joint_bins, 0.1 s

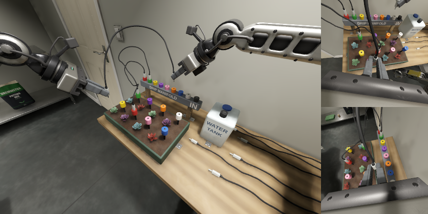R joints 108 39 -99 95 -78 48 2, 554 -62 245, 43 54 -72, 79 -61 2, 12. L joints 115 71 -106 113 -66 52 -21, 462 201 226, 38 -58 -72, -85 -53 -2, 12. Torso joints 414. Base. Head 0 40. Camera 125 0 437, 77 0 -64, 0 -100 0

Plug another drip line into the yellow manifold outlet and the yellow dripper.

123 117 126 115 120 120 137 0 123 129 126 126 125 118 129 0 128 128 128 128 128 128
